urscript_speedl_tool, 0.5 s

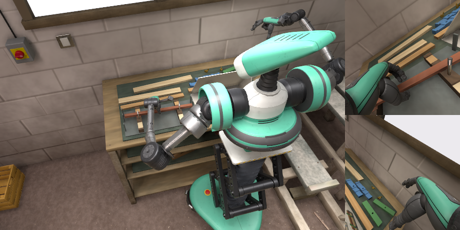R 478 790 1272, -30 95 9, -58 -25 78, 96, tips 15 -12 123, 24 105 124, 6 106 125, -10 40 66, -21 39 60. L -124 1077 970, 13 99 9, 20 6 -98, 31, tips 15 -24 124, 24 -69 126, 6 -70 125, -10 -40 66, -21 -39 59. Base. Camera 1141, -3 76 65, 100 4 0

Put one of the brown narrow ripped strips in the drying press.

speedl(in_tool([0.000, 0.000, 0.000, 0.00, 0.00, 0.00]), a=5) # right
rq_move(0) # right
set_thumb([0.000, 0.000, 0.000]) # right
set_index([0.000, 0.000, 0.000]) # right
set_middle([0.000, 0.000, 0.000]) # right
set_ring([0.000, 0.000, 0.000]) # right
set_little([0.000, 0.000, 0.000]) # right
speedl(in_tool([0.000, 0.000, 0.010, 0.00, 0.00, 0.00]), a=5) # left
rq_move(174) # left
set_thumb([0.000, 0.000, 0.000]) # left
set_index([0.000, 0.004, 0.001]) # left
set_middle([0.000, 0.000, 0.000]) # left
set_ring([0.000, 0.000, 0.000]) # left
set_little([0.000, 0.000, 0.000]) # left
set_base([0.000, 0.000, 0.000])
